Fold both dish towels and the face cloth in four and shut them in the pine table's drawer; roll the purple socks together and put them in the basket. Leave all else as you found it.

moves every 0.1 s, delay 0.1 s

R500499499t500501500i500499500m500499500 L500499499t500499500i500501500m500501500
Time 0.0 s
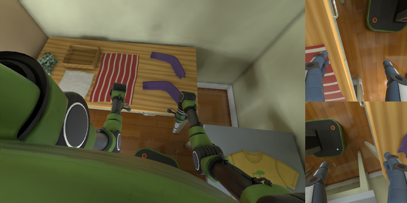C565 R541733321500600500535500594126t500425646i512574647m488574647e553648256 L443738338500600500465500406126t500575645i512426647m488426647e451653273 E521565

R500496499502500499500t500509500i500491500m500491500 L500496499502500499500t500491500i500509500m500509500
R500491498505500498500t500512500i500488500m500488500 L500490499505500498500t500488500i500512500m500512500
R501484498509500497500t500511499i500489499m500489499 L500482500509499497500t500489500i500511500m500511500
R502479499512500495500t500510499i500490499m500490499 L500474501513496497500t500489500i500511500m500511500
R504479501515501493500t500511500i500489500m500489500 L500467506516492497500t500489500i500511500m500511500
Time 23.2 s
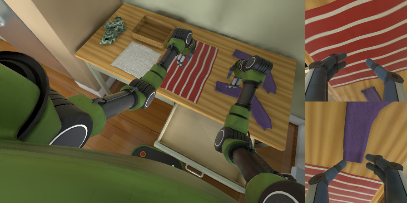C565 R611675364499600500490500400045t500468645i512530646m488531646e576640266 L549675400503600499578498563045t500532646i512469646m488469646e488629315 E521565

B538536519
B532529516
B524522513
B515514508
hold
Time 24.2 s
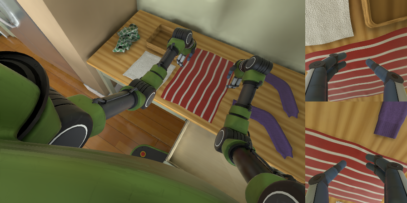C565 R611675365499600500490500400045t500468645i512530646m488531646e574640271 L549675401503600499578498563045t500532646i512469646m488469646e485629319 E521565

hold
hold
hold
hold
hold
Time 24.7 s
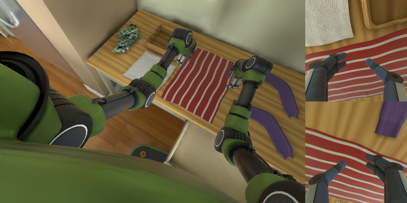C565 R611675364499600500490500400045t500468645i512530646m488531646e574640270 L549675401503600499578498563045t500532646i512469646m488469646e486629318 E521565

hold
R499504499 L499504499
R498510498500501500500 L500510498500499501500
R497520497499502500500 L501521498500498502500
R496527496499503499500 L502528498500497503500
R497530497499503499500 L501531498500497503500
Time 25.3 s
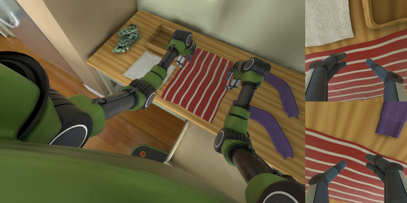C565 R611679364499600500489500401045t500468645i512530646m488531646e574640269 L549678400502600499577499564045t500532646i512469646m488469646e486629318 E521565

R497528497 L501529498500497502500
R498524498 L500524498
R499519498 L500518499
R499513499 L499513499
R500508499 L499508499
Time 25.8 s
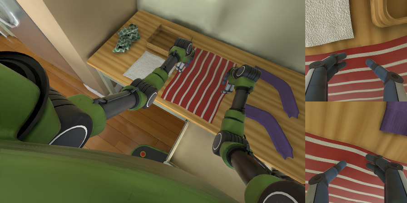C565 R610690363500600499486499401045t500468645i512530646m488531646e573642267 L549690400499600498575502566045t500532646i512469646m488469646e487628318 E521565

L499504499
hold
hold
R499499499
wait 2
R499500500 L499500499
R499502500 L499501499
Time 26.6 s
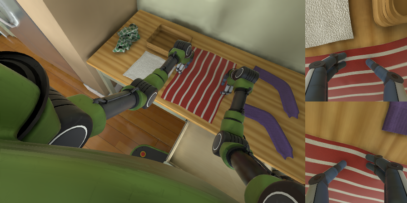C565 R610693363500600499486499401045t500468645i512530646m488531646e572642267 L549693400499600499575501566045t500532646i512469646m488469646e487628318 E521565

R499503499 L499502499
L499502499
R500501499
hold
hold
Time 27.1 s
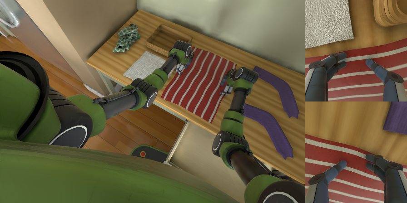C565 R610694363500600499486499401045t500468645i512530646m488531646e572642267 L549694400499600498575501566045t500532646i512469646m488469646e487628318 E521565

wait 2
R499501499 L500501500
R499502499 L500502499
R499503499 L500502499
R499503499 L499503499
Rt500499500 Lt500501500
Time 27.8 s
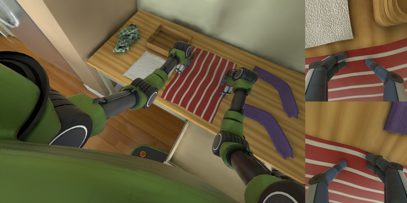C565 R610694364500600499486499401045t500468645i512531646m488531646e573642267 L550694400500600499575501566045t500531646i512469646m488469646e488628319 E521565

hold
hold
Rt500504500i500496500m500496500 Lt500495500i500504500m500504500
R499503499
Rt500504500m500495500 Lm500504500
Rt500504500i500496500m500496500 Lt500495500i500504500m500504500
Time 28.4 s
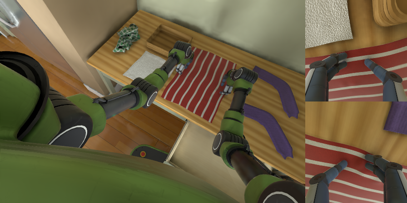C565 R610694364500600499486499401041t500470645i512528646m488528646e573642268 L550694401500600499575501566039t500528645i512471646m488472646e488628319 E521565

Rt500504500m500496500 Li500504500m500504500
Rt500505500i500496500m500496500 L498503498t500495500i500504500m500504500
Rm500496500 Lt500495500i500504500m500504500
Rt500505500i500496500m500496500 Lt500495500i500504500m500504500
Rt500505500i500497501m500496500 Lt500495500m500504500
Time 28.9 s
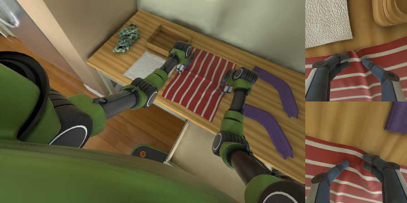C565 R610694364500600499487499401033t500474645i512524646m488523646e573642268 L550694401500600499575501566029t500523645i512476646m488477646e488628319 E521565

Rt500505500i500497501m500496500 Lt500495500i500504500m500504500
Rt500505500i500496501m500496501 Lt500495500m500504500
Rt500505500i500496500m500496500 Lt500495500i500504500m500504500
Rt500506500i500495500m500495500 Lt500495500i500504501m500504501
R500504498t500506500i500495500m500495500 Lt500494500m500504501
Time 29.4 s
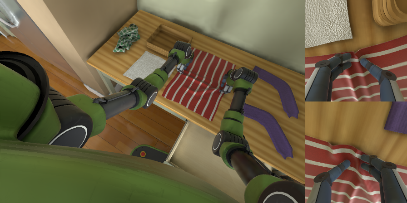C565 R610694364500600499487499401024t500478646i512519646m488518647e573642268 L550694401500600499575500566020t500518646i512481646m488482646e488628319 E521565

Rt500507499i500495500m500495500 Lt500500499i500505500m500505500
Rt500507499i500495500m500495500 Li500506500m500507500
Rt500507499i500495500m500494500 Lt500501500i500506500
Rt500506499i500496500m500495500 Li500505500m500506499
Rt500506500i500496500m500495500 Lt500501500i500505500m500506499
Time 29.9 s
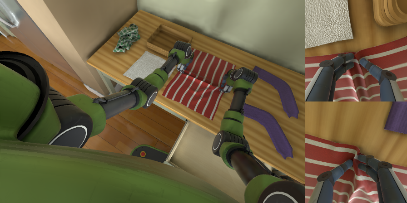C565 R610694364500600500487500401010t500484646i512512646m488510647e573642268 L550694401500600499575501566013t500518645i512487647m488489647e488628319 E521565

Ri500496500m500495500 Li500505500m500506500
Rt500506500i500496501m500495500 Li500505500m500505500
Rt500507499i500496500m500494499 Li500505500m500505500
Rt500507499i500495500m500494499 Li500505500m500505500
Rt500502499i500495500 Li500505500
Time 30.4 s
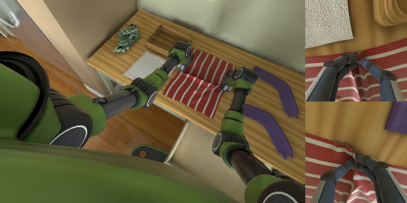C565 R610694364500600500487500401001t500488646i512507647m488506647e573642268 L550694401500600499575501566006t500519645i512494646m488497647e488628319 E521565

Ri500494500m500498499 Li500504500
Rt500509496i500495497m500494497 Lt500496499i500503499m500504499
Rt500521490i500488493m500486493 Lt500484493i500511494m500512493
Rt500531482i500480488m500477487 Lt500473487i500519489m500520488
Rt500532480i500478487m500475486 Lt500472485i500520488m500521487
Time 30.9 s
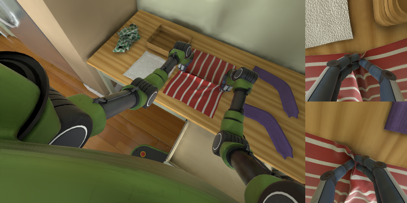C565 R610694364500600499487499401000t500489646i512503646m488504647e573642268 L550695401500600499575501566000t500515644i512500645m488502645e488628319 E521565

Lt500474486
Li500518489
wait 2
R500497499 L498496500500500500500
R501489500500500500500 L499488501501501499500
R502474502502499499500 L500473503501501498500
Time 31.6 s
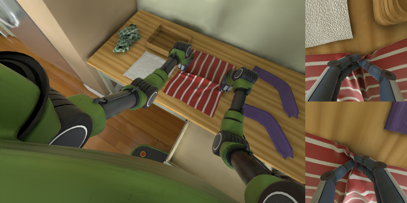C565 R610694364499600499487499401000t500491645i512503646m488503646e573642268 L550694400500600499575501566000t500514643i512502644m488502645e488628319 E521565

R503459504504499499500 L501459504502502497500
R503446506505498498500 L503446506502502496500
R505439510504497498500 L504439509503502496500
R507435514502497497500 L507435513503502497500
R508434517501498496500 L508435516503502498500
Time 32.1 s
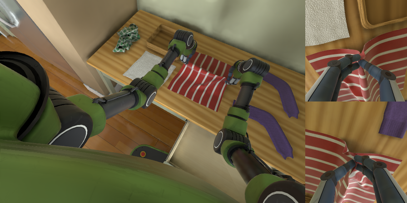C565 R612674367502600504490505401000t500491645i512503646m488503646e574641269 L551674403505600502577495564000t500514643i512502644m488502645e487628319 E521565

R509435520500498496500 L510436518503502499500
R511437522499499495500 L511437520503502500500
R514440526499499496500 L514440525503501500500
R516445530499500496500 L516445528503500500500
R516456529499500497500 L515455528502499499500
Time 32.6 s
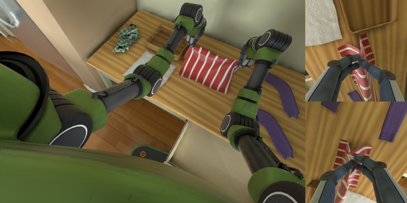C565 R617647376508600504492505400000t500491645i512503646m488503646e579630282 L557648412506600506578491562000t500514643i512502644m488502645e492617327 E521565

R512468525499501497500 L512467523
R504485510t500529482m500478487 L503484508
R494499493501500498500 L494499492500500500500
R483514473502499499500 L483514473500501501500
R475523459502498499500 L476524459500502502500
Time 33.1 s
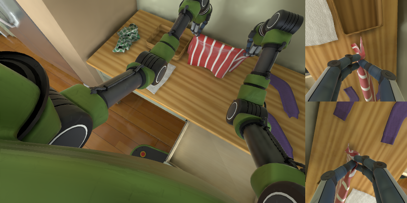C565 R619639382511599503492504400000t500491644i512503646m488502646e582621291 L559638417506600508578490562000t500514643i512502644m488502645e496606333 E521565

R470529450502498500500 L471530451501502502500
R469531448502498501500 L469532448501502502500
R470534448 L469534449501502501500
R471536450501498503500 L470537450
R472539452501498504500 L471540452499501499500
